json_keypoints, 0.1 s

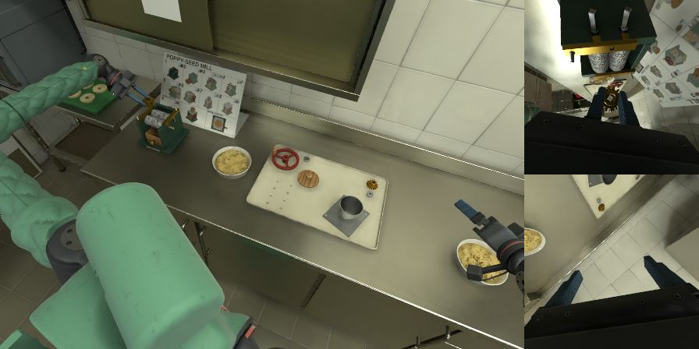R 603 -490 415, 80 34 -50, -6 87 49, 110. L 658 696 216, 26 -73 -63, 94 4 33, 24. Base. Camera 35 -197 999, 55 28 -79, 51 -86 5
{"right": {"points": [507.7, -531.0, 475.1, 607.5, -547.0, 383.4, 599.3, -433.8, 446.9]}, "left": {"points": [627.1, 783.5, 292.3, 678.2, 696.8, 223.4, 637.1, 694.9, 209.0]}, "base": [0.0, 0.0, 0.000]}

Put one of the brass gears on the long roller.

{"right": {"points": [507.6, -530.8, 475.3, 607.3, -546.7, 383.4, 599.2, -433.7, 447.1]}, "left": {"points": [611.0, 845.1, 277.5, 646.5, 752.8, 208.7, 627.1, 750.8, 204.4]}, "base": [0.0, 0.0, -0.001]}
